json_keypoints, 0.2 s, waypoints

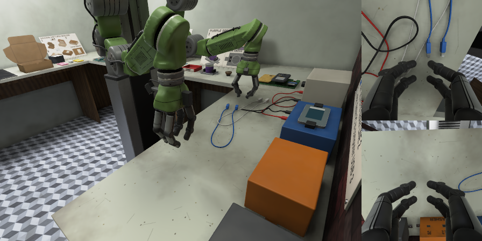R 436 -309 960, 0 0 -100, 0 100 0, 21, tips 18 -19 147, 18 19 147, -18 19 147, -18 -19 147. L 418 181 911, -7 0 -100, -97 -24 7, 22, tips 19 19 147, 18 -19 146, -18 -19 147, -18 19 147. Base. Camera 726 -621 1244, -57 66 -48, 78 63 -7
{"right": {"points": [435.9, -308.7, 1080.0, 435.7, -329.4, 960.0, 435.7, -287.9, 960.0], "thumb": [18.4, -18.9, 146.6], "index": [18.4, 18.6, 146.6], "middle": [-18.4, 18.6, 146.6], "ring": [-18.4, -18.6, 146.6]}, "left": {"points": [425.8, 181.3, 1031.0, 397.2, 176.0, 912.7, 437.8, 185.9, 909.9], "thumb": [18.7, 19.1, 146.8], "index": [18.4, -18.8, 146.5], "middle": [-18.4, -18.9, 146.6], "ring": [-18.4, 18.8, 146.6]}, "base": [0.0, 0.0, 0.000]}

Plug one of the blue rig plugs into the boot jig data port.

{"right": {"points": [436.0, -308.5, 1079.9, 435.8, -329.3, 959.9, 435.8, -287.9, 959.9], "index": [18.4, 18.8, 146.3], "middle": [-18.4, 18.9, 146.3], "ring": [-18.4, -18.9, 146.3]}, "left": {"points": [415.8, 164.3, 1023.5, 387.4, 156.5, 905.3, 427.5, 168.5, 902.3], "thumb": [18.7, 18.5, 146.2], "index": [18.4, -19.1, 146.6], "middle": [-18.4, -19.2, 146.7], "ring": [-18.4, 19.2, 146.7]}, "base": [0.0, 0.1, 0.000]}
